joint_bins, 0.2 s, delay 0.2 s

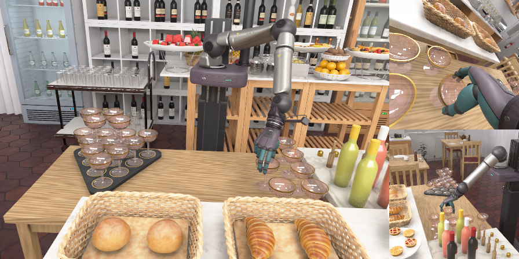R joints -65 74 -41 84 9 18 71, 563 279 112, 0 0 -100, 92 -40 0, 77, tips 15 0 125, 24 94 126, 6 91 126, -9 40 60, -21 39 54. Torso joints 816. Base. Camera 1530 151 639, -91 -14 -39, -17 98 4

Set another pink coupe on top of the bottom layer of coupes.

142 118 129 140 126 121 119 166 128 128 128 128 128 128 128 128 128 127 129 127 128 129 127 128 128 128 128
